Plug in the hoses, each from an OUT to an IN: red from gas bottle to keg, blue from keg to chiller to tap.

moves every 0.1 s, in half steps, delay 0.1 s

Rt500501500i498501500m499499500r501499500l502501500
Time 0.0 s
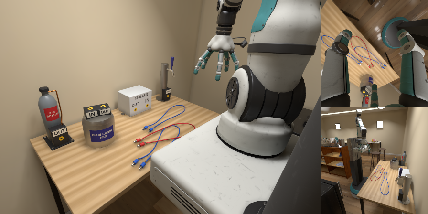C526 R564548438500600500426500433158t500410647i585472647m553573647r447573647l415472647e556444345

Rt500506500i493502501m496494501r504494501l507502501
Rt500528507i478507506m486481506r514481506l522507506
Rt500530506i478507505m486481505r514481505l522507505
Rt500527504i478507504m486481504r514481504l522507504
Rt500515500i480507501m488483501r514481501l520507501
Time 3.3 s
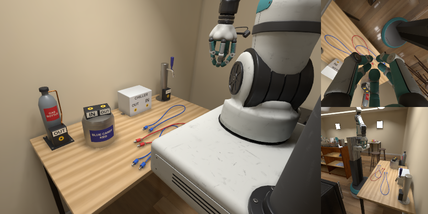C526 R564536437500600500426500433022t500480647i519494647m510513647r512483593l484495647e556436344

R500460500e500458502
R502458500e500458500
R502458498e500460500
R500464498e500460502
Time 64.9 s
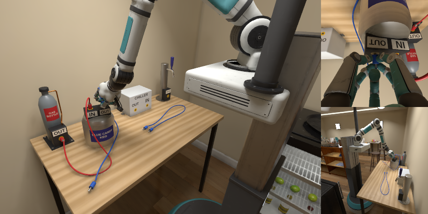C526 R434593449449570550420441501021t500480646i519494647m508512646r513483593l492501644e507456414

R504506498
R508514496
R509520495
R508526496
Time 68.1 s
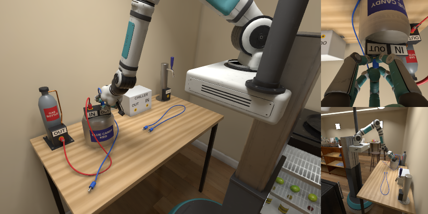C526 R436596447447568551421438501025t500482646i517494647m502522646r513483593l485511644e505459413

R511538506t500497501i505499500
R507538508i507498500
R501534506t500492502i509494502
R500530500t500486505i512488505
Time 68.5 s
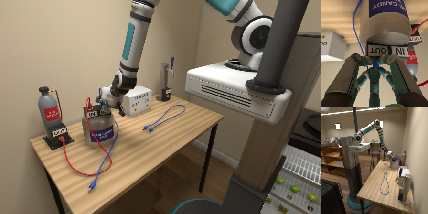C526 R436598447447568551421439501023t500486643i516498644m502523646r513483593l485511644e505460413

R503530497t500482507i513486507
hold
R508532499
Rt500494505i504497504
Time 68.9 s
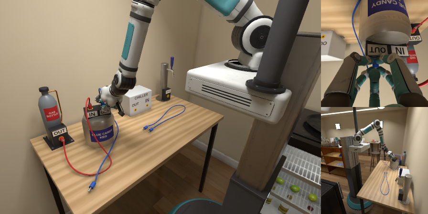C526 R436597447447568551421438501023t500484643i517496643m502521646r513483593l485509645e505460413

Rt500492506
Rt500489507i504496504
R507532501t500485508i506492505
Rt500480508i508489505
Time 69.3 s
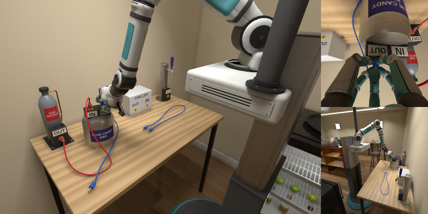C526 R436597447448568551421439501022t500486644i516497645m502522646r513483593l485510645e505459413

Rt500476508i511486506
hold
hold
R505524504
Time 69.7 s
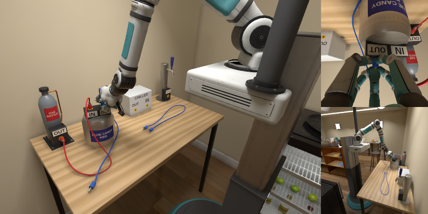C526 R436597447448568551421439501022t500484645i516496645m502521646r513483593l485509645e505459413

R501514506
R499504507
R498498509t500498500i504501500
R498490509t500503498i505505499
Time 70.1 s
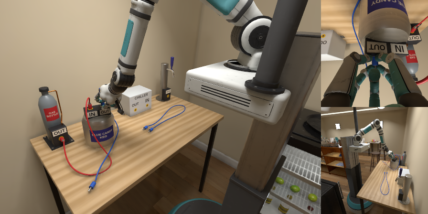C526 R435595448449570550420440502023t500477648i519490648m505514645r513483593l488503646e506458413

R498484509t500508495i504510498m492493494l514505491
R498484506t500505498i500504499m491495494l512507492
Rt500500501i498499500m489497495l509509493
Rt500497503m488497495
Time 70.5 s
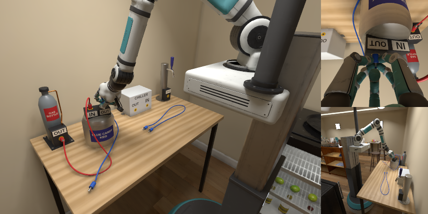C526 R434594449449570550419441501018t500483644i522497646m508511645r513483593l492499645e507456414

hold
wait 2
Ri499499500m502502500l494499500
Rm503504500l491497501
Rm503505500
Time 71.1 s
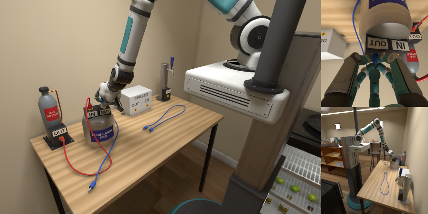C526 R435594449449570550419441501020t500480647i520495646m508511645r513483593l492500645e507456414

Rm502503500l491496500
Rm500500501l497498501
Rm499498501l500499501
hold
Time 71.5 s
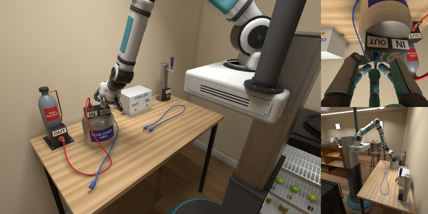C526 R434593449449570550420441501024t500480647i519494646m511515645r513483593l482496645e507456414

Rl502499501
hold
hold
hold
R522486482505490491500
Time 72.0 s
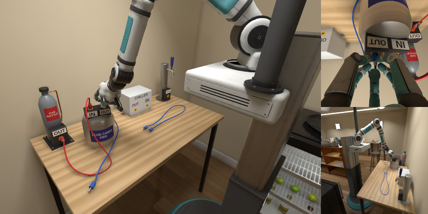C526 R434593449449570550420441501022t500480647i519494646m510513646r513483593l484495647e507456414

R540472463512478479500
R549466452515468471500
R549472449516464467500
R534492458516464464500
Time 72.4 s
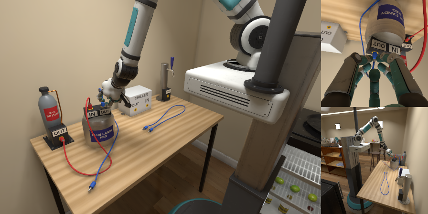C526 R441589442451573548413452485022t500480647i519494646m510513646r513483593l484495647e512449411

R516514467517464463500
R504526473519462464500
R501530473519462464500
R501530473518462465500
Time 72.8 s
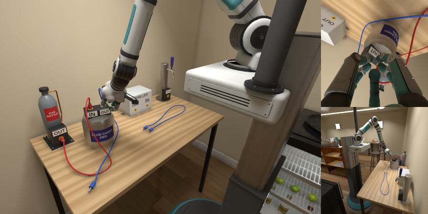C526 R445592433460580545413483453022t500480647i519494646m510513646r513483593l484495647e513448407

R504530473516462464500
R504528473519462464500
R503528474516464467500
R503518484509478479500
